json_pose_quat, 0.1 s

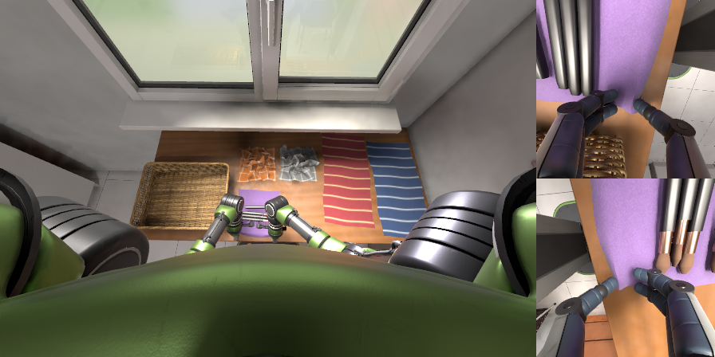R 200 -33 22, 0 -1 -100, 100 -4 0, 21, tips 0 -19 146, 12 18 146, -12 18 147. L 214 147 21, 0 1 -100, -100 5 0, 20, tips 0 19 146, 12 -18 147, -12 -18 146. Base. Head 0 69. Camera 87 0 1027, 36 0 -93, 0 -100 0
{"right": {"position": [0.200, -0.033, 0.022], "rotation": [0.001, 0.721, 0.692, -0.003], "gripper": 0.021, "thumb": [0.000, -0.019, 0.146], "index": [0.012, 0.018, 0.146], "middle": [-0.012, 0.018, 0.147]}, "left": {"position": [0.214, 0.147, 0.021], "rotation": [0.004, -0.691, 0.723, 0.001], "gripper": 0.020, "thumb": [0.000, 0.019, 0.146], "index": [0.012, -0.018, 0.147], "middle": [-0.012, -0.018, 0.146]}, "base": [0.000, 0.000, 0.000], "head": [-0.001, 1.200]}

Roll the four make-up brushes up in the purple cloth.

{"right": {"position": [0.203, -0.032, 0.039], "gripper": 0.024, "thumb": [0.000, -0.021, 0.146], "index": [0.012, 0.020, 0.146], "middle": [-0.012, 0.020, 0.147]}, "left": {"position": [0.210, 0.149, 0.038], "middle": [-0.012, -0.019, 0.147]}}
